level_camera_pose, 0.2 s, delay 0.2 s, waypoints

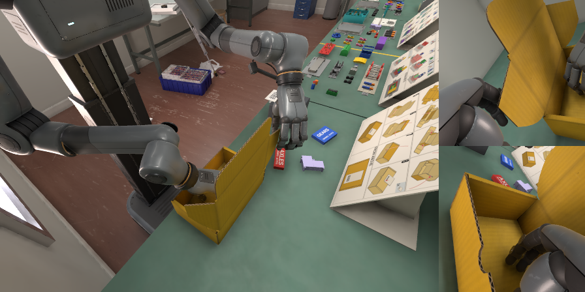R -45 528 296, 0 100 0, 99 0 14, 51, tips 17 13 124, 26 79 125, 6 81 125, -16 80 121. L 138 407 399, -10 99 -10, -13 9 99, 50, tips 17 -14 124, 27 -80 125, 6 -80 125, -16 -80 121. Base. Camera 1347, -5 73 68, 100 6 0
R489632324500600500599500514051t500500500i500500500m500500500r500500500 L535602350490599490487509599050t500500500i500500500m500500500r500500500 B500500500

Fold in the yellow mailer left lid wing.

R488635324500600500599500514036t502511499i500501500 L525604355493598482477515596050t500499500
